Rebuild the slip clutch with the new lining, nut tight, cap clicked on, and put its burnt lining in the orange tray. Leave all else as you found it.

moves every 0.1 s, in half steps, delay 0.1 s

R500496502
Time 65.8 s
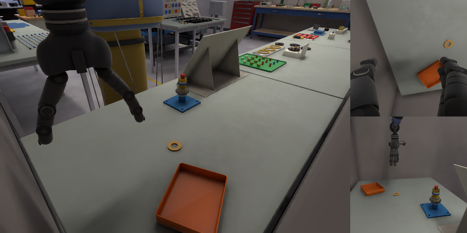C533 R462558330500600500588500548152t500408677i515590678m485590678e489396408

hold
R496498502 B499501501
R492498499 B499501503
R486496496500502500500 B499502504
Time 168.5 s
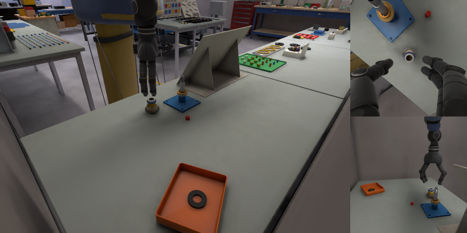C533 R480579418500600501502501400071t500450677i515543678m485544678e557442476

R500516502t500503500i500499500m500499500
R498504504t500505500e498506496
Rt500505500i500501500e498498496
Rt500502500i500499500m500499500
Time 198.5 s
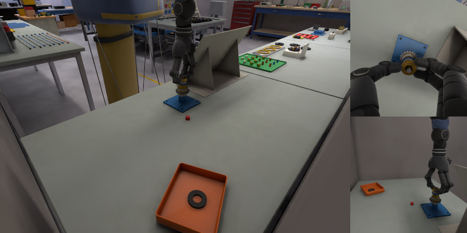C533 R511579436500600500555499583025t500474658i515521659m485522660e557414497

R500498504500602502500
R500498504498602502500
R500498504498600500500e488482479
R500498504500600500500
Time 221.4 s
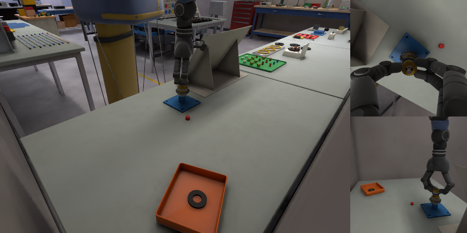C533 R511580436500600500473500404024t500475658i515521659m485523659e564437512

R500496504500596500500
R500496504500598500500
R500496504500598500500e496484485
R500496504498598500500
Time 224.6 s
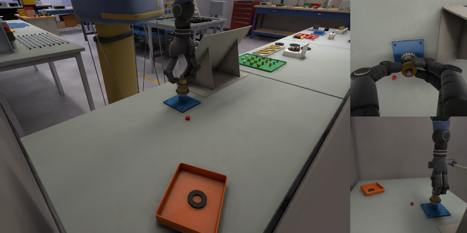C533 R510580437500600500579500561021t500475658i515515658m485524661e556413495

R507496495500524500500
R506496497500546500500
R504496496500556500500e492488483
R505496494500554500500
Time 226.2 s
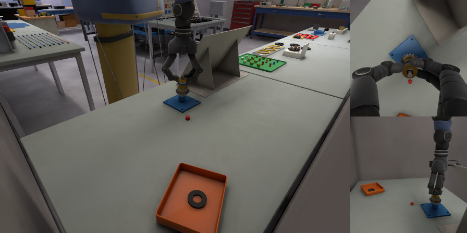C533 R510580438500600499600500505018t500478658i515511657m485527662e554410493

R505496489502504500500
hold
hold
R497496488500512500500
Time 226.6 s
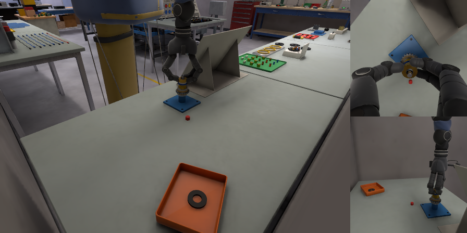C533 R510580438500600500600500504018t500478658i515511658m485526661e554409492

R493496489500522500500
R491496489500528502500
R493496489502526502500
R499496490502520500500
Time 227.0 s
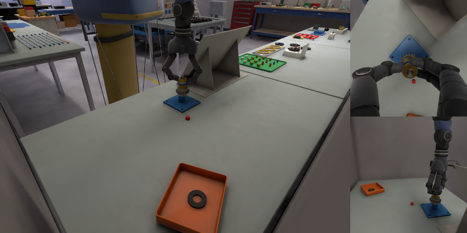C533 R510580438500600499600500490018t500479658i515511657m485528662e554409491

R504496486500514500500
R504496486
hold
hold
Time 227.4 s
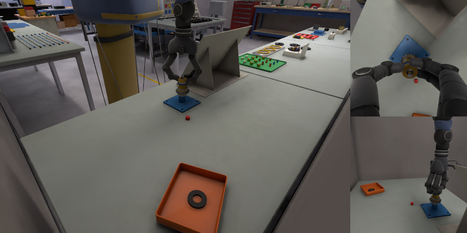C533 R510580438500600499599500484017t500478658i515510657m485527662e553409492

R495496487502514500500
R491496489502524500500
R489496491502528500500
R491496489502526500500
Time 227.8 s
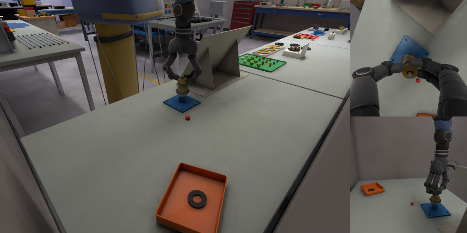C533 R511580438500600499597499474017t500479658i515509657m485528662e553408491

R495496487502520502500
R500496486502514502500
hold
R498496484
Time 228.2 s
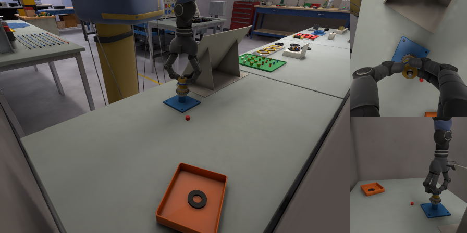C533 R511580439500600500593500463016t500480658i515507657m485528662e553408491

R498496484500502500500
hold
hold
R491496487502508500500e491494475
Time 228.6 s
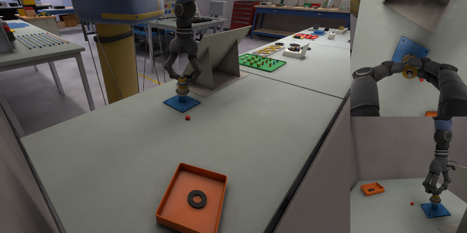C533 R511580438500600499593500463016t500479658i515507656m485528662e553408491

R487496490502516500500
R487496490502518500500
R487496490502518500500
R493496487502514500500
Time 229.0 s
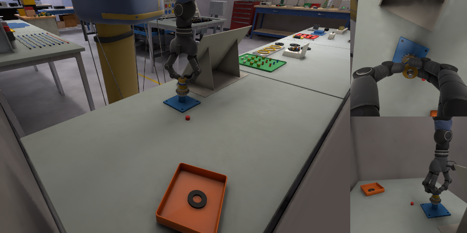C533 R511580439500600499589500455015t500480657i515507656m485528662e552406490

R498496486502510500500
hold
hold
R496496485502500500500t500511494i500499498m500481493
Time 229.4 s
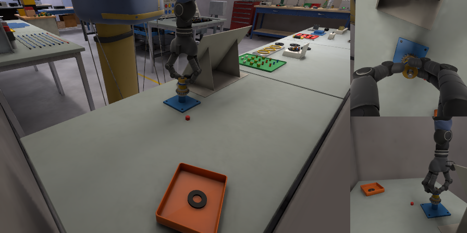C533 R511580439500600499587500450015t500480657i515507656m485528662e552406490

R496496485502498500500t500504498i500500499m500493498
R496496485502494500500t500499500i500501500m500500501
R494496485502492500500t500499500i500503500m500502500
R493496487502494500500t500498500i500504500m500504501
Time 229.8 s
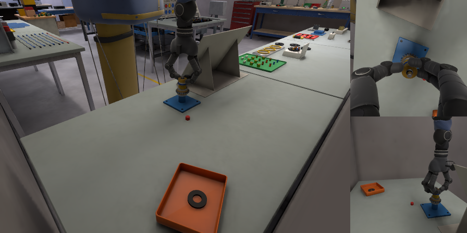C533 R511580438500600500588500453018t500477658i515507657m485528662e552406490

R493496487500488500500t500497500i500505500m500505500
R493496487500456500500t500493502i500516502m500506499
R493496487500420498500t500492501i500520502m500501498
R495496487502402498500t500494500i500524503m500497498e508518499
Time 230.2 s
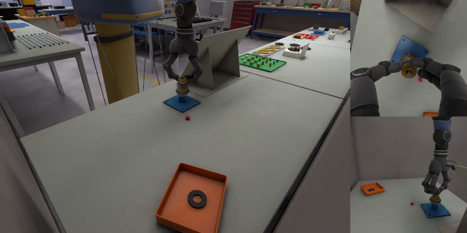C533 R511580438499600500596500474029t500472659i515514656m485534662e553407491

R497496492502398500500t500500499i500521503m500494499e508518503
R500496500500398500500i500505502
R501494506500400500500i500496501
R499494506500402500500
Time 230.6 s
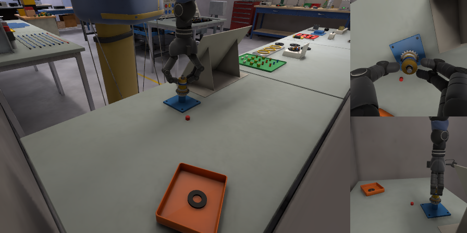C533 R511580435500600500589500546039t500470658i515534660m485529660e555411493

R500496504500432498500i500495500
R498498500500472498500
hold
hold
